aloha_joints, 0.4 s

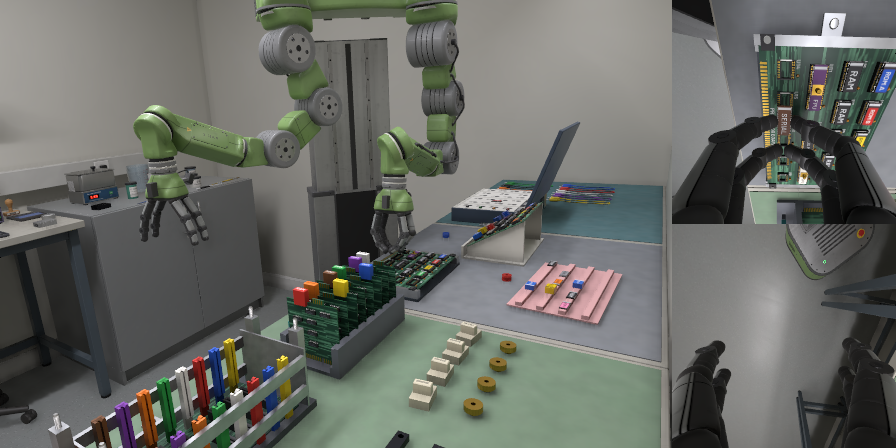R joints 65 -30 74 69 121 147 0, 228 -519 140, 0 0 -100, 57 82 0, 126, tips 18 -74 147, 18 74 147, -18 74 147, -18 -74 147. L joints -45 -30 27 112 135 127 44, 277 0 58, 10 -10 -99, 72 69 0, 12, tips 18 14 147, 18 -14 147, -18 -8 145, -18 8 144. Torso joints 820. Base. Camera 1348 -353 425, -95 19 -26, 21 98 -6
[-0.784, -0.524, 0.474, 1.963, 2.357, 2.215, 0.764, 0.09, 0.018, 0.014, 0.147, 0.018, -0.014, 0.147, -0.018, -0.008, 0.145, -0.018, 0.008, 0.144, 1.140, -0.529, 1.287, 1.196, 2.108, 2.560, 0.007, 1.00, 0.018, -0.074, 0.147, 0.018, 0.074, 0.147, -0.018, 0.074, 0.147, -0.018, -0.074, 0.147, 0.820, 0.000, 0.000, 0.000]

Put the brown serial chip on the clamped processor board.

[-0.781, -0.534, 0.462, 1.973, 2.371, 2.196, 0.776, 0.00, 0.018, 0.010, 0.145, 0.018, -0.007, 0.144, -0.018, -0.008, 0.145, -0.018, 0.008, 0.144, 1.140, -0.529, 1.287, 1.197, 2.108, 2.560, 0.007, 1.00, 0.018, -0.074, 0.147, 0.018, 0.074, 0.147, -0.018, 0.074, 0.147, -0.018, -0.074, 0.147, 0.820, 0.000, 0.000, 0.000]
